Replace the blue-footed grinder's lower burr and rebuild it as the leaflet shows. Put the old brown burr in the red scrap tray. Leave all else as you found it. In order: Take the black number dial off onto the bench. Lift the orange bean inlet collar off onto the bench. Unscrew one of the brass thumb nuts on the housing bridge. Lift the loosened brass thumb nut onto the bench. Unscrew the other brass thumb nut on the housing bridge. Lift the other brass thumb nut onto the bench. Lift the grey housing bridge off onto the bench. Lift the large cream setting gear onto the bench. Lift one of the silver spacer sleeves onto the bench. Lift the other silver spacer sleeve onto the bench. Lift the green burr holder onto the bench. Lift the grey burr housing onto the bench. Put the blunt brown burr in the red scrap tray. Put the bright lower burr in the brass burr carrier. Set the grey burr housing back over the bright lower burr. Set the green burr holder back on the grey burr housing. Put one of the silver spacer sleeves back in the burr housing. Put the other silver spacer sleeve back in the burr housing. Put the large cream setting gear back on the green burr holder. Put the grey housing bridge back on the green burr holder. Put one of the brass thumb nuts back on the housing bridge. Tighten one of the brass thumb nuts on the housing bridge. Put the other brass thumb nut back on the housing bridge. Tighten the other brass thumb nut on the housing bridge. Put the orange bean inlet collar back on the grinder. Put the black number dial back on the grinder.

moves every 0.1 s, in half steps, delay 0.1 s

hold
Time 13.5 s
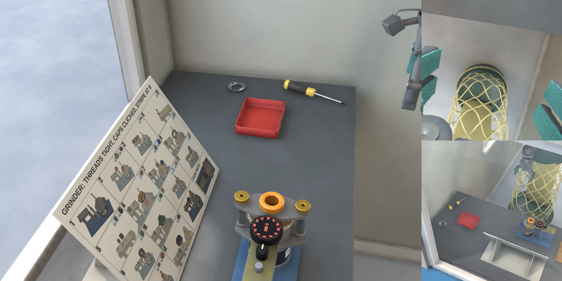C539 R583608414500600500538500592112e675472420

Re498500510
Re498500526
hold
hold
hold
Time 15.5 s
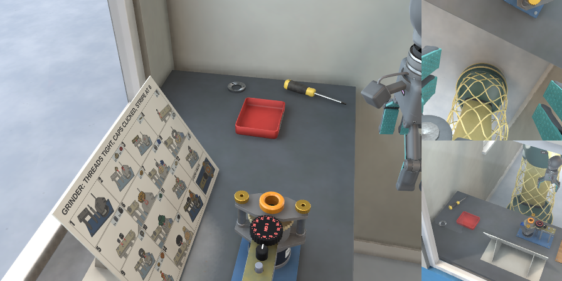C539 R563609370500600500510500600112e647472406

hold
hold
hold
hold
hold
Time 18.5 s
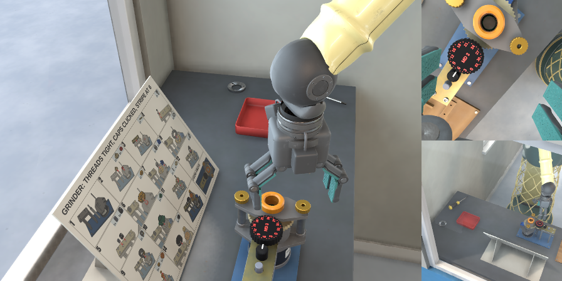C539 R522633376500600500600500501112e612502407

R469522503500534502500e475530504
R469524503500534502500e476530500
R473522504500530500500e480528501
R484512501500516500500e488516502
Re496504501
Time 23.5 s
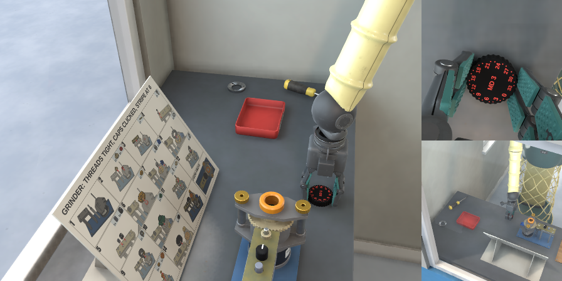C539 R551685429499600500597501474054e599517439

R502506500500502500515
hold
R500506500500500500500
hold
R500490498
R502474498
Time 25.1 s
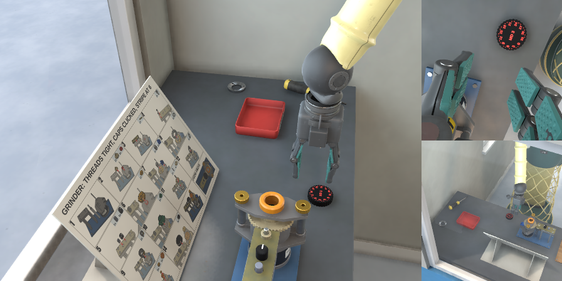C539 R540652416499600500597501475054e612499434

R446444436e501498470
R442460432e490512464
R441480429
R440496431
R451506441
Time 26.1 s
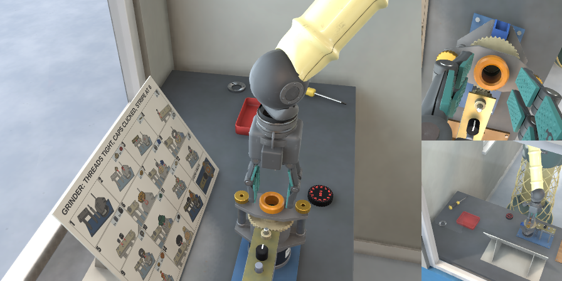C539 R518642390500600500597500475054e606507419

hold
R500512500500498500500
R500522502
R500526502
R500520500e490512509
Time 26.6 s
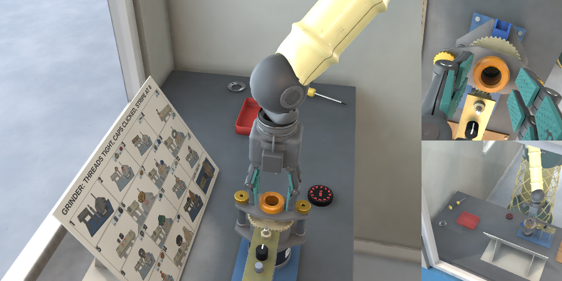C539 R518646390500600500597500476054e604509418

R502512498e494508509
Re497504504
hold
R500500500500500500460
R500500500500500500460
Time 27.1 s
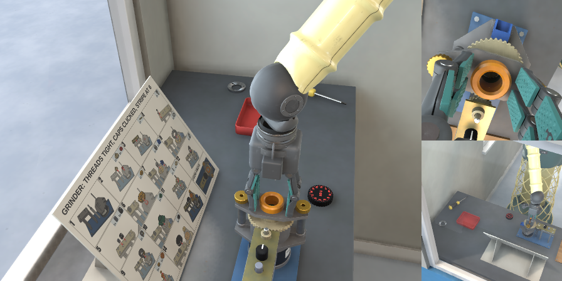C539 R518648390500600500597500476054e603511420

R500500500500500500460
R502500500500500500490
R500496500500500500490
R500488500500500500490
R500478500
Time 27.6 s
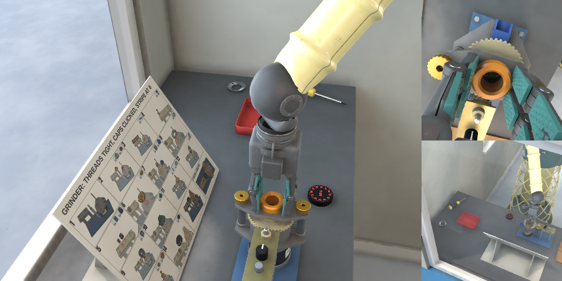C539 R518648390500600500597500476042e603511420

R502468500
R502460502
R505466519500502500500
R510480540500506500500
R515494567500508500500
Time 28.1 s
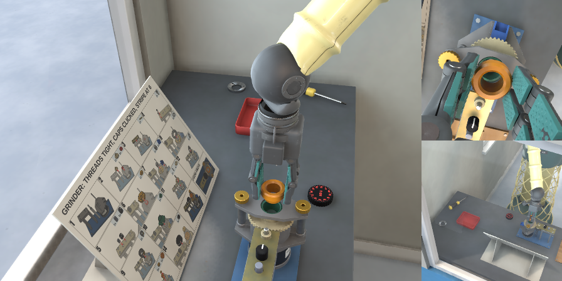C539 R519639393499600500597501474042e608504422

R522506589500510498500
R525520597500512498500e505490558
R523534597500514500500
R522552591500514500500
R521564584500512500500
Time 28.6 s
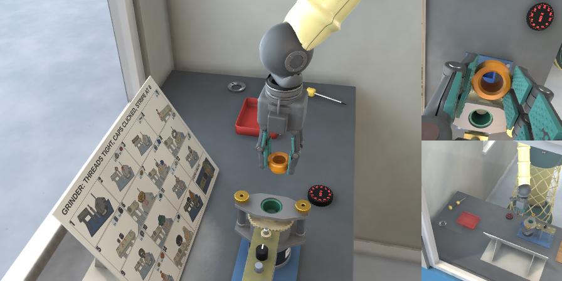C539 R524645417500600500593500464042e608503436

R518574576500512500500
R517580568502512500500e474540532
R515586559502512500500
R514590551500512500500
R510582538500512500500
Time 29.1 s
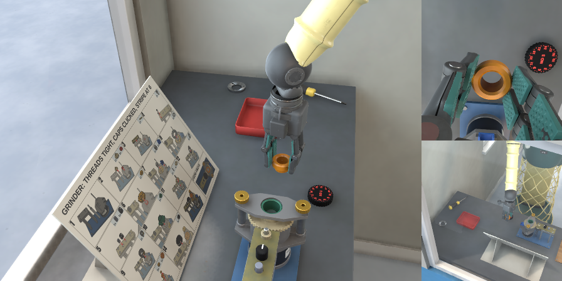C539 R529666436500600500589500454042e601515445

R508570528502510500500
R504554515
R501540504500502502500
R502524502
R500514502
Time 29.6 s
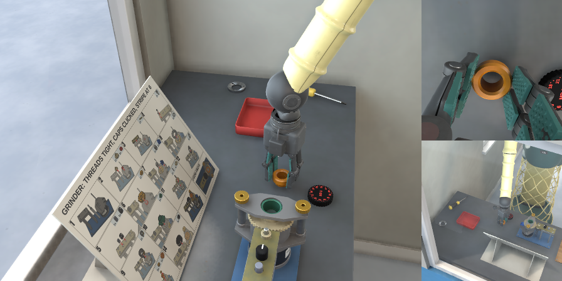C539 R530682441500600500586500448042e596524445

R500508500
hold
hold
R500508500500500500512
hold
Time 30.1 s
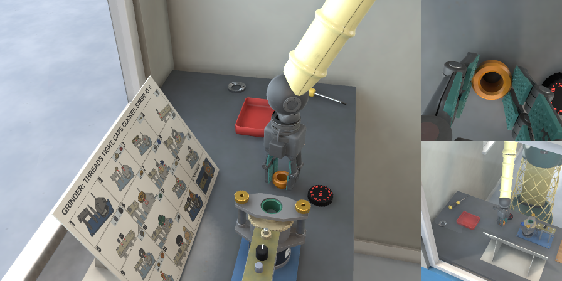C539 R530683441500600500586500448042e596524445

hold
hold
R502488498
R502472498e511480508
R500460498500502500500
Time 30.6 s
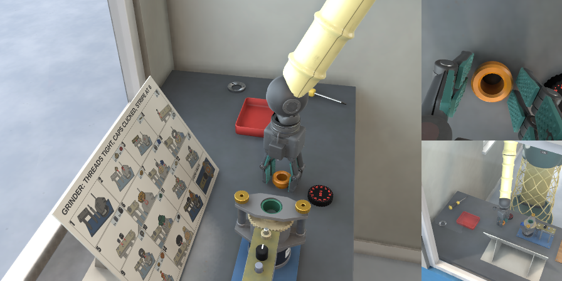C539 R530682441500600500586500448054e596523446

R501454496500504500500
R501448484500508500483
R501436470500514500500
R501426456500518500500
R503420446500522500500e534446455
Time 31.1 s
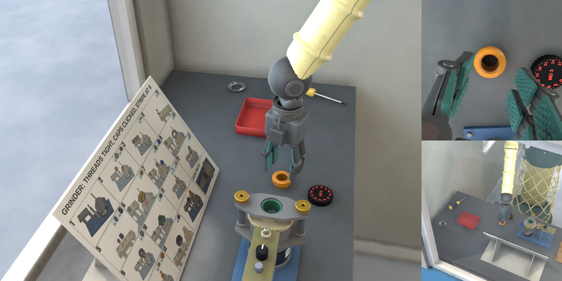C539 R530668436499600500581500441037e603511440

R504420436500524498500e535448449
R501424429500524500500e534452441
R500430423500524500500e533458434
R503440419500522498500e531468432
R502450411500522498500e528476428
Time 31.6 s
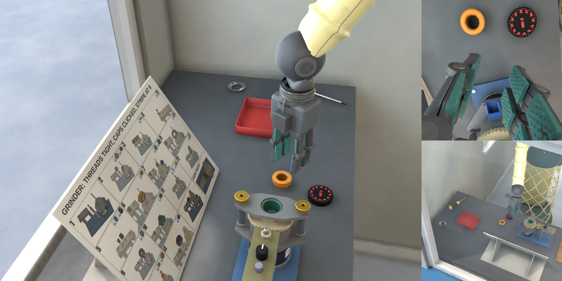C539 R531647418499600500566500425037e612499423

R501464405500524500500e522486425
R501482405500524500500
R503496407500522500500
R503506419498518500500e504512448
R501510441498512500500e497510483
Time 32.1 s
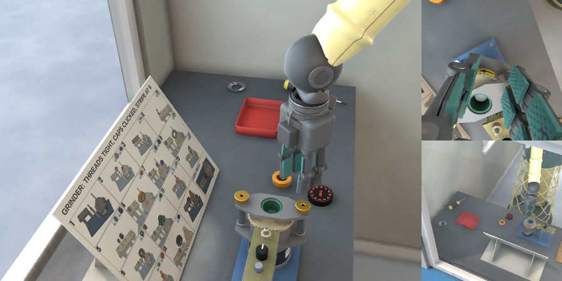C539 R532641393500600500549501413037e616498404

R501508468500508500500e494506501
R500504488e495502503
Re499500504
hold
hold
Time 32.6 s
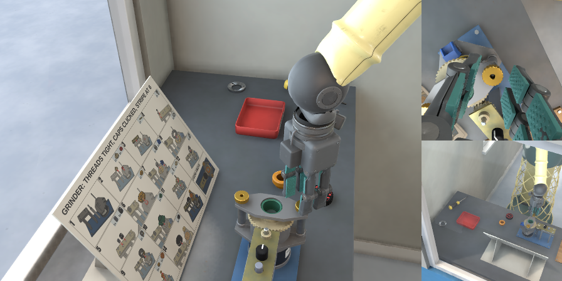C539 R532643386500600500545500411037e615500403

R500510500498500500500
R501520496
R501522496
R500516498
R502510500
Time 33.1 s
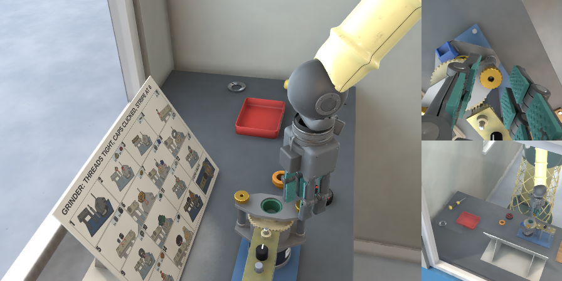C539 R532646386500600499545500411037e613502403

hold
R500502500
R500500500500500500463
hold
hold
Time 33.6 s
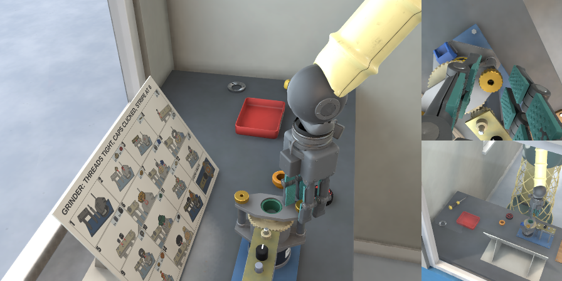C539 R532647386500600499545500411028e613502403

hold
R502500498500492500500
R502500498500454500500
R502500498500412500500
R502500498498392500500e479504580
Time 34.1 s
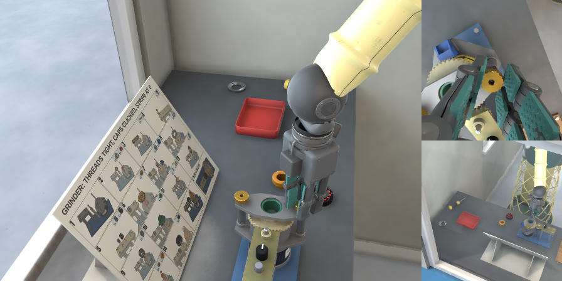C539 R531647386500600500564500423023e612502409

R502500498498388500500
R502500498498388500500e478514588
R502500498498388498500
R502500498498388498500e478524588
R502500498498388498500
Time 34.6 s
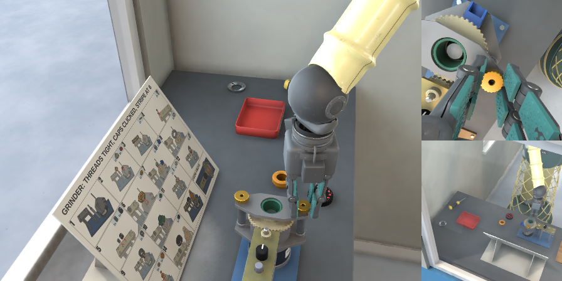C539 R531647386499600500599501516023e607505429

R502500498498388498500e478532584
R502500498498388498500
R502500498498388498500e479540578
R502500498498388498500
R502500498498388500500e482544570
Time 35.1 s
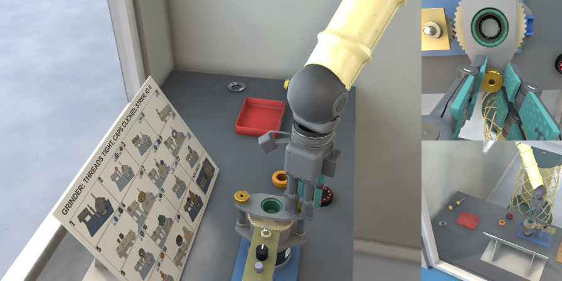C539 R531647387499600500537500593023e602514449

R502500498498390500500
R502500498498390500500e486548561
R500500498498390500500
R500500498498388500500e487550553
R500500498498388500500
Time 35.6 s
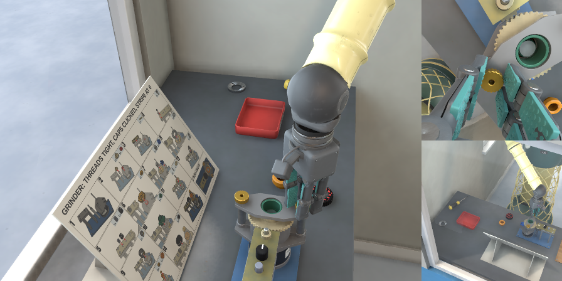C539 R531647387499600500439500579023e599525463

R500500498498388500500e489546543
R500500498500390500500
R500502498500392500500e492544535
R500502498500394500500
R500502500498394498500e493540529
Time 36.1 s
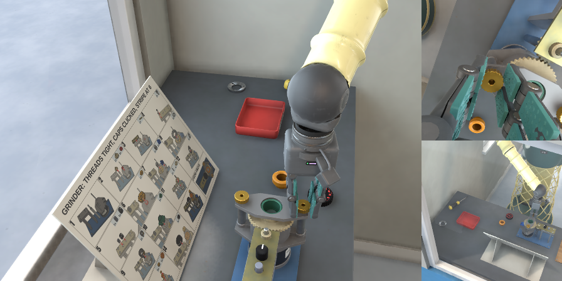C539 R531647387499600500400499499023e597533471

R500502498498394498500e494540527
R500502498500396500500
R500502498500396500500e497532520
R500502498500394500500
R500502498500396500500e497534520
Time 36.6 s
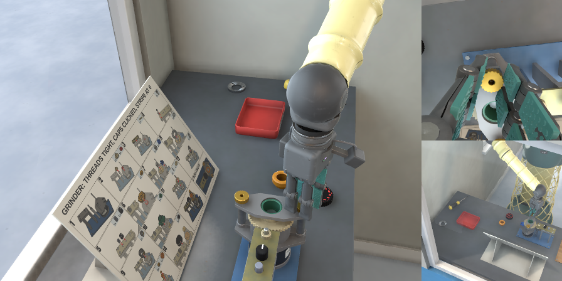C539 R531647387500600500455500411023e596544478

R500502498500422500500
R500502498498464500500
hold
hold
R500502498500502500514
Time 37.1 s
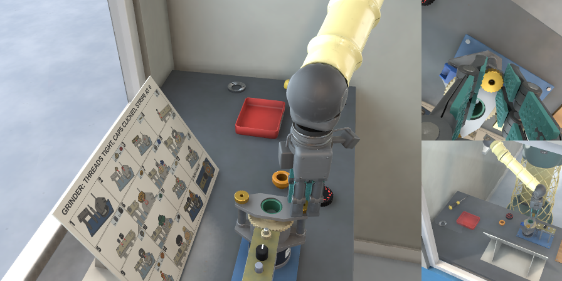C539 R531647387500600500499500400023e595547480

hold
hold
R500498500498500500500
R502498500498510500500
R502500500500548500500
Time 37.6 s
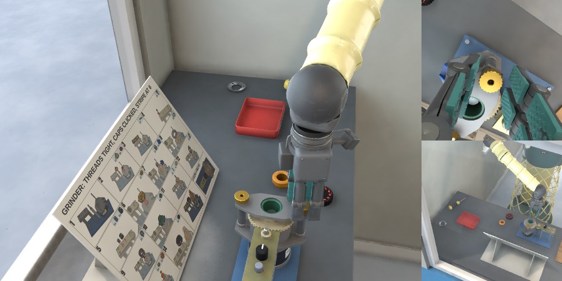C539 R531647387500600499498499400037e595547480

R500500500500586500500e502478488
R500498498500602500500
R500500500500604498500e503474484
R500500500500604498500
R500500500500604500500e503472480
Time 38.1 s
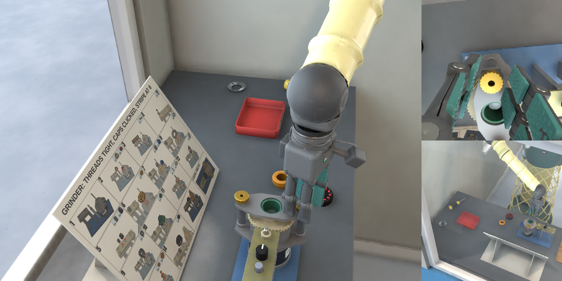C539 R531647387500600499426499433037e596540476

R500498498502608500500
R502498500500608500500e506466475
R500498500500608500500e506466475
R500500500500610500500
R500498500500610500500e507462467
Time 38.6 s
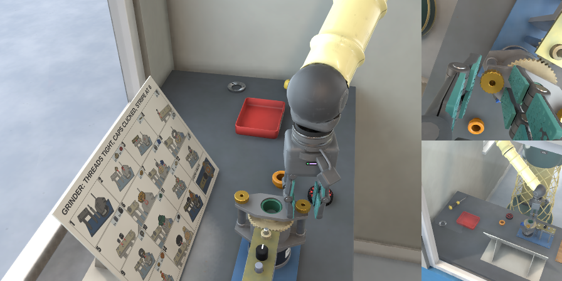C539 R531647387500600499404500528037e598530468

R502498498500610498500
R500498500500610498500e508462461
R500500500500610500500
R500500500500608500500e510460453
R500498498500608500500
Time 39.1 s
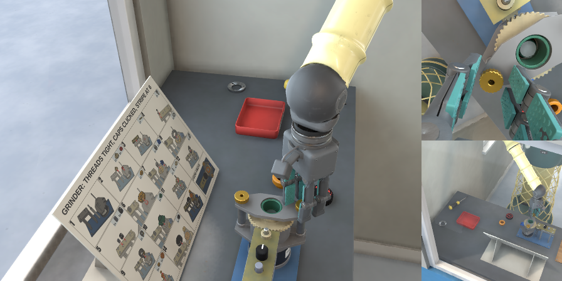C539 R531647387500600499475501597037e600519457

R500498498500608500500e513462445
R502498500502608498500
R502500500500610498500e514466437
R498498500500610500500
R500500500500610500500e515470434
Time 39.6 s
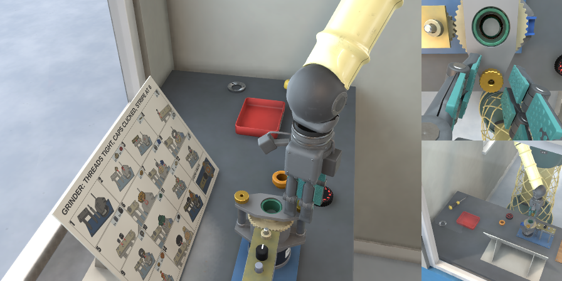C539 R531647387500600499570501572037e604509440

R500498500502608500500
R502500500502610500500e518476428
R502500498500608500500
R500498500500610500500
R500498500500608500500e519486424
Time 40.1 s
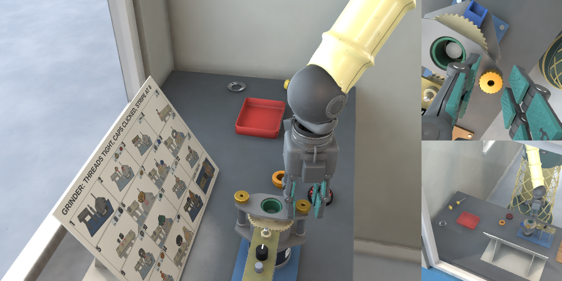C539 R532647386500600499597500477037e609503421

R500500498500608500500
R500500500500606500500
R500500500500572500500e512500449
R500498500500528500500
hold
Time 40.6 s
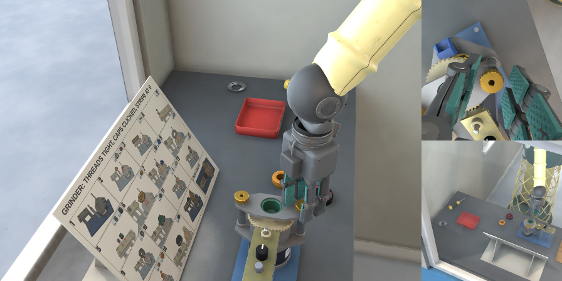C539 R531647386500600499548499413037e612502406

R500500500500500500463
hold
hold
hold
R500500500500496500500
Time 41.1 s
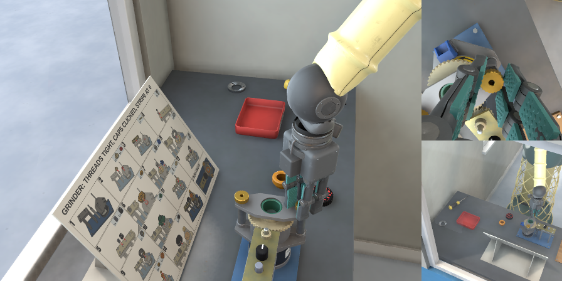C539 R531647386500600499548499412023e612502406

R502500500500462500500
R502500500500418500500e484502560
R502500500500394500500
R502500500500390500500e479510582
R502500500498390500500
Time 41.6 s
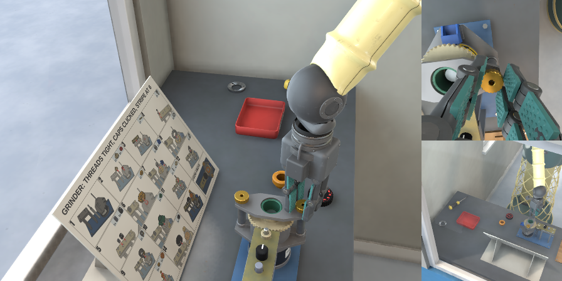C539 R531647386500600500590500455023e609503419

R502500500498392500500
R502500500498390500500e481524580
R502500500498392500500
R500500500498390498500e479534580
R500500500498390498500e479538580
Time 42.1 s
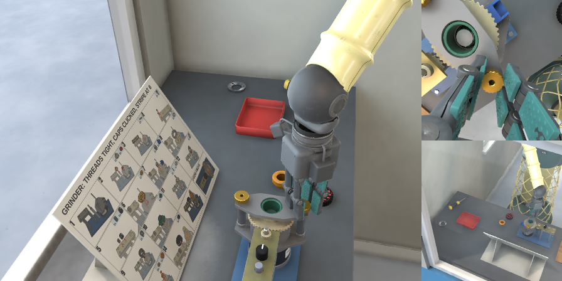C539 R531647386499600500585501553023e604509439

R500500500498390500500
R502500500498390500500e484540570
R502500500498390500500
R502500500498390500500e486544563
R500500500498392500500e486546559
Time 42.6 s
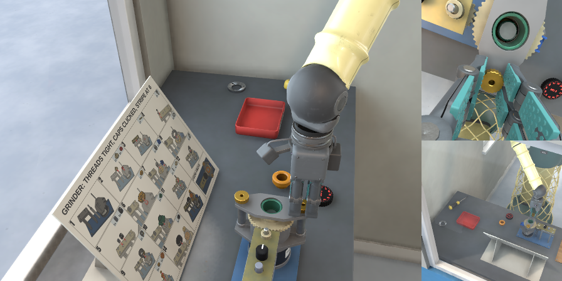C539 R531647387500600500497500600023e600519456

R500500500498392500500e487546555
R500500500498390500500
R500500500498390500500e491544545
R500500500498390500500e491546543
R500500500498390500500e492544537
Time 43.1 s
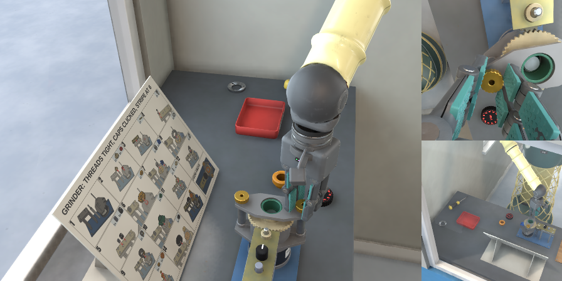C539 R531647387500600500413500550023e598530468

R500500500500390500500e493542533
R500500500500392500500
R500500500500394500500e496536526
R500500500500394500500
R500500500498394500500e494536521
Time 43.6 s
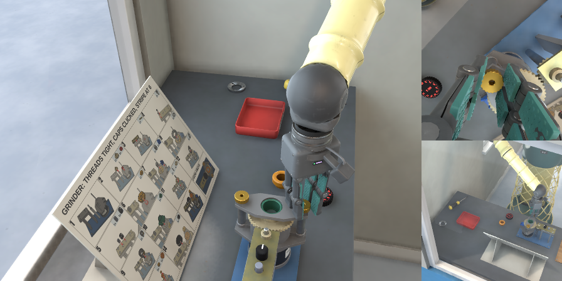C539 R531647387500600500408500461023e596538475

R500500500498396500500
R500500500500398500500e497530518
R500500500500396500500
R500500500498418500500
R500500500498460500500
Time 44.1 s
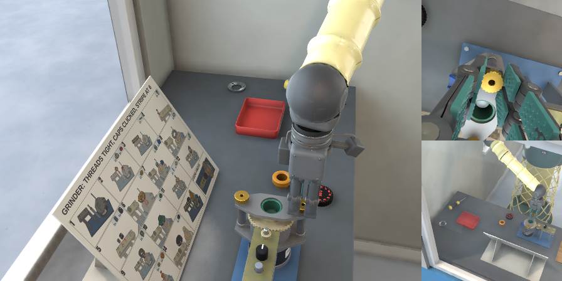C539 R531647387500600500481500402023e595546479

hold
hold
R500502498500500500514
hold
hold
